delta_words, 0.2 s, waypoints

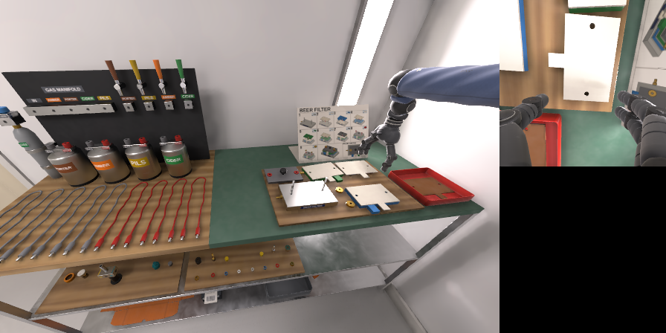R 614 461 692, 0 100 1, -14 -1 99, 120, tips 0 -72 176, 15 70 178, -15 70 178. Base. Camera 539, 0 59 81, 100 1 0

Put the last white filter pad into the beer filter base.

R left 29 down 7 away 14 tipaway 0 open 1t500500500i500500500m500500500 B500500500
